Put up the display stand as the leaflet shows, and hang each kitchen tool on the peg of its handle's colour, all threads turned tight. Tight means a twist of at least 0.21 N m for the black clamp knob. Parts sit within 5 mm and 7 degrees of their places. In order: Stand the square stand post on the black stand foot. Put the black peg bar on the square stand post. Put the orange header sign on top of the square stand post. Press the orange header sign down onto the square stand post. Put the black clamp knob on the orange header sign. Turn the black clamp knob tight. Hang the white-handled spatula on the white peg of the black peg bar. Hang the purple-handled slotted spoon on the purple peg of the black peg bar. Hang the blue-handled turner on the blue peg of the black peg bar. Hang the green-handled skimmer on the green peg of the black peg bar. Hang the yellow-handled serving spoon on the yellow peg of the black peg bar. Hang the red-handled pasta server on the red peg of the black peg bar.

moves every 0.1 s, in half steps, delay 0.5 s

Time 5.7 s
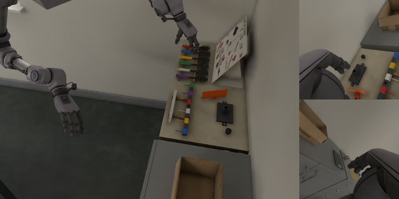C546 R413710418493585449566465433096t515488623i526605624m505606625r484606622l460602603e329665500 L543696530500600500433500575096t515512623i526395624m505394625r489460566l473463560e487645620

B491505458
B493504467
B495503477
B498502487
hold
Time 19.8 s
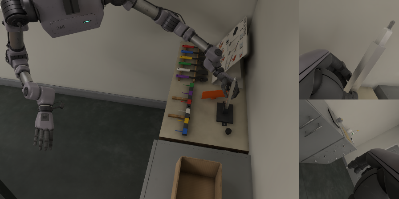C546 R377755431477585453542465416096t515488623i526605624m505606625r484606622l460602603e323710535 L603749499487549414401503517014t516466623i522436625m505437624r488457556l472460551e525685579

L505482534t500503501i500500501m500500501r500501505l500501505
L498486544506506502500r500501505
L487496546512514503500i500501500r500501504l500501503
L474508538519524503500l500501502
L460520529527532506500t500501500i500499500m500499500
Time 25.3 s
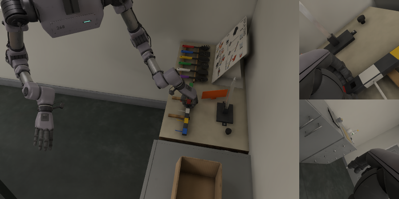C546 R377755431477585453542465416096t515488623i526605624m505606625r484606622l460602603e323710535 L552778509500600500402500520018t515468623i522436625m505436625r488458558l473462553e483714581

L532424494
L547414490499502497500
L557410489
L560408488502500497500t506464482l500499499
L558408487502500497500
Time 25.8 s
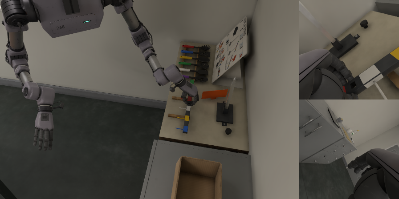C546 R377755432477585453542465416096t515488623i526605624m505606625r484606622l460602603e323710535 L554769509500600500402500520018t515468623i522436625m505436625r488457556l472461552e487711584

L556408486500502496500
L555406488503500495500
L554402490503500495500
L554402490503500495500
L559412493504498498500
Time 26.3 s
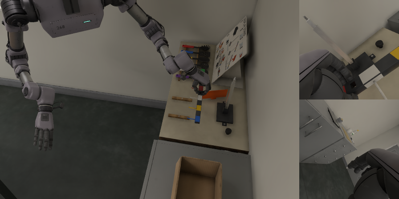C546 R377755431477585453542465416096t515488623i526605624m505606625r484606622l460602603e323710535 L569744506503600501402502521018t515468623i522436625m505436625r488457556l472460551e507700586

L564420493
L566438493501496503500
L569460492500494504500
L560482491496496507500
L549496494494498506500
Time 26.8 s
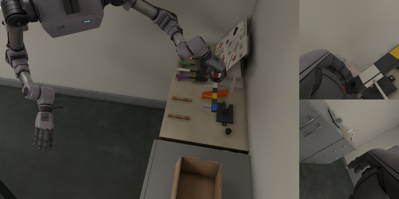C546 R377755432477585453542465416096t515488623i526605624m505606625r484606622l460602603e323710535 L584718504506600504402506521018t515468623i522436625m505436625r488457556l472460551e525684583

L533504497495498504500
L517504496
hold
hold
L500500500
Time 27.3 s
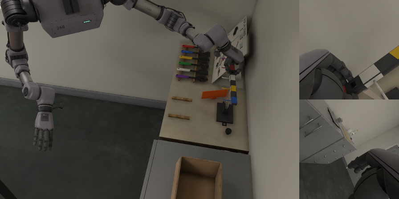C546 R377755431477585453542465416096t515488623i526605624m505606625r484606622l460602603e323710535 L601709502501600502402501517018t515468623i522436625m505436625r488457556l472460551e530681572

hold
hold
L500502500498500499500
L500506500497502498500
L500510500
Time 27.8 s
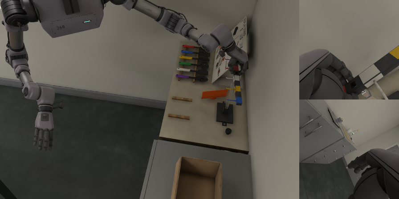C546 R377755432477585453542465416096t515488623i526605624m505606625r484606622l460602603e323710535 L603709501500600500401500517018t515468623i522436625m505436625r488457556l472460551e530681570

L502516501498502499500
L502518501
L500520500
L500520500
L500520500
L500520500
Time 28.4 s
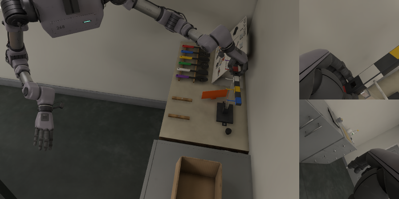C546 R377755432477585453542465416096t515488623i526605624m505606625r484606622l460602603e323710535 L603711501501600499402502518018t515468623i522436625m505436625r488457556l472460551e530682572

L500520500
L501518498
L500516500
L500512500498500499500
L500508500
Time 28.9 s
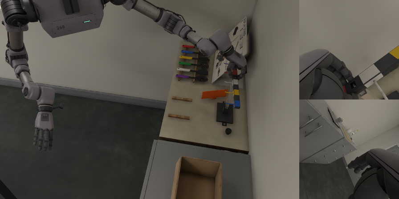C546 R377755431477585453542465416096t515488623i526605624m505606625r484606622l460602603e323710535 L604717501502600498402502518018t515468623i522436625m505436625r488457556l472460551e528684571

hold
hold
L500502500
hold
Lt504472489i499515495m500514494
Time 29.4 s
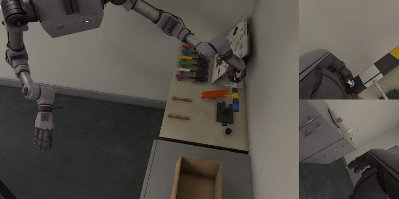C546 R377755432477585453542465416096t515488623i526605624m505606625r484606622l460602603e323710535 L603722501502600498402502518018t515468623i522436625m505436625r488457556l472460551e527686571

Lt501490497i500505498m500505498
Lt500501500i500499500m500499500
hold
Li500499500
Lt500500499m500499500
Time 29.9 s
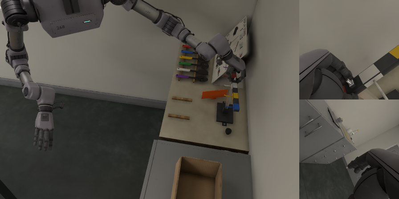C546 R377755431477585453542465416096t515488623i526605624m505606625r484606622l460602603e323710535 L604722501502600498402502518018t515468623i522435625m505436625r488457556l472460551e527686571

Lt500502500i500497500m500497500
Lt500506500i501494500m500494500r500501503l500501502
Lt500507501i500495500r500502506l500501504
L500500500t500504501i500499500m500498500r500503507l500501505
Lt500503501i500499500m500499500r500501506l500501505
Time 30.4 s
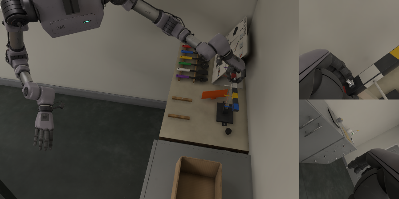C546 R377755431477585453542465416096t515488623i526605624m505606625r484606622l460602603e323710535 L604722501502600498402502518022t515471624i522433625m505434625r488457556l472460551e527686571

L500494500t500503500i500498500m500498500r500500504l500501504
L500486500i500498500l500501503
L500472500m500499500l500501502
L498462503503500499500r500500501
L495460516509498494500
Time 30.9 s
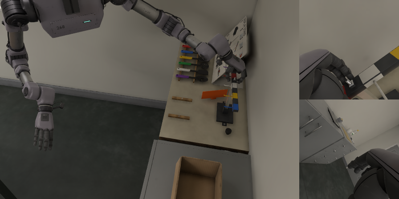C546 R377755431477585453542465416096t515488623i526605624m505606625r484606622l460602603e323710535 L604722501502600498402502518034t515477624i523429625m505428625r489460562l473461555e526686571

L486466526515498488500
L465480532521502478500
L445496534525508468500t500499500i500502500m500501500
L417512525524516466500t500496500i500505500m500505500
L406526513521524471500
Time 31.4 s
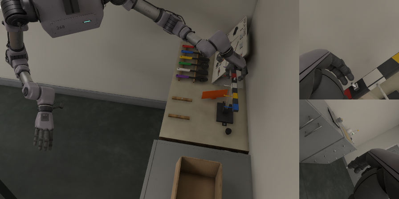C546 R377755431477585453542465416096t515488623i526605624m505606625r484606622l460602603e323710535 L603715502503600499402503518038t515480624i523427625m505427625r489460566l473462559e529683573

L409550506518530479500t500496500i500505500m500505500
L427572503516536486500t500497500i500504500m500504500
L458588506514538490500t500497500
L486598510516542489500t500497500
L510598518520544484500t500497499i500502499m500502499
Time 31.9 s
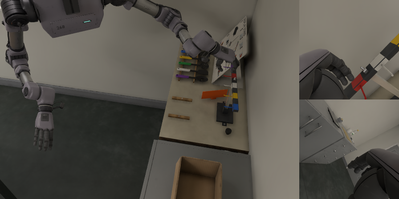C546 R377755432477585453542465416096t515488623i526605624m505606625r484606622l460602603e323710535 L589713510529594518407523528033t515478624i523430625m505429625r489460566l473462559e522686587

L524598525522546481500t501487497i499507498m500507498r500500498l500500498
L523590534527548480500t500499500i500499500m500500501r500501500l500500501
L518580538531548477500t500496500i500501500m500502500r500500499l500499500
L507570538531544477500t500506502i500496501m500496501r500500501l500500501
L495566537533542478500t500504501
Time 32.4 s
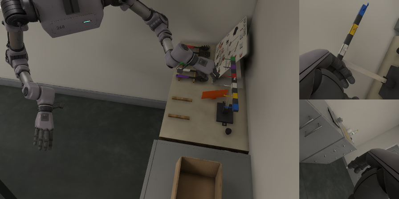C546 R377755431477585453542465416096t515488623i526605624m505606625r484606622l460602603e323710535 L577734512549585518427528563024t515473624i522435625m505434625r489460566l473462559e506695596

L491556532532536483500
L493546526527530487500
L495530516517520492500
L498516511509510496500
L500506504506504499500
